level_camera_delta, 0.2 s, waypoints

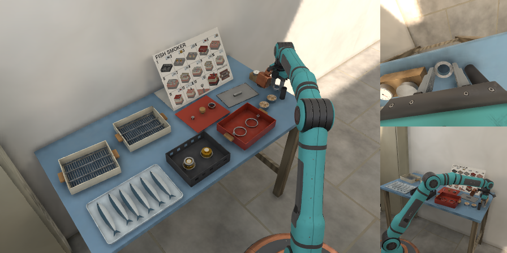R 432 1106 1368, 0 100 1, 60 0 -80, 43. Base. Camera 1933, -2 72 70, 100 3 0

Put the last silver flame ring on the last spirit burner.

R485439483500515500490 B500500500
